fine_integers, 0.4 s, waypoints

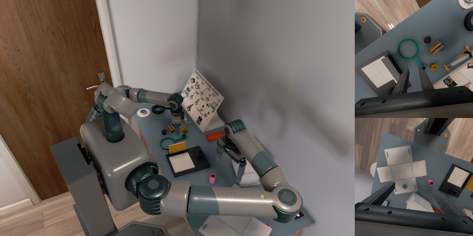R 489 -184 272, 0 0 -100, 0 100 0, 128. L 524 298 118, 9 8 -99, 57 81 12, 31. Base. Camera -147 -739 1317, 41 63 -66, 83 -56 -2
48866,-18446,27226,-11,-31396,20,12800,52436,29843,11802,9350,29281,1558,3116,0,0,0

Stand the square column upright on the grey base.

48869,-18460,27228,-13,-31394,14,12800,59029,38218,10208,16299,27820,4345,3516,-2,4,-2
